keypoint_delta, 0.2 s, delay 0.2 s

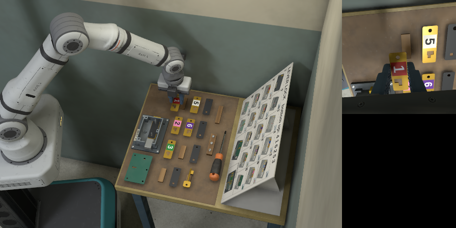R -101 1485 1055, 0 100 0, 97 0 -25, 27. Base. Camera 1544, -7 83 55, 100 8 0

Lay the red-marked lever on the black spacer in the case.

R437502433504500498495500501 B500500500
